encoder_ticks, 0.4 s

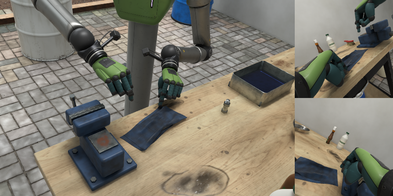R joints 86 13 -101 73 112 -12 -15, 635 164 1029, 12 50 -86, 49 72 49, 0, tips 21 44 80, 17 47 124, 6 44 75, -10 41 66, -22 38 60. L joints -12 15 -13 128 -32 -53 61, 491 234 922, 62 -2 -78, -71 -44 -56, 0, tips 21 -44 80, 17 -47 124, 6 -43 74, -10 -40 66, -23 -39 59. Camera 1224 361 1518, -77 -19 -62, -30 95 9
3026,2197,903,2874,3327,1916,1883,0,21,44,80,17,47,124,6,44,75,-10,41,66,-22,38,60,1908,2221,1903,3509,1680,1449,2737,0,21,-44,80,17,-47,124,6,-43,74,-10,-40,66,-23,-39,59

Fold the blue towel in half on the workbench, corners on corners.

3025,2196,904,2873,3327,1915,1882,0,21,44,81,17,47,125,6,44,75,-10,41,66,-22,38,60,1895,2226,1905,3490,1665,1474,2762,0,21,-44,80,17,-47,125,6,-43,74,-10,-40,66,-23,-39,60
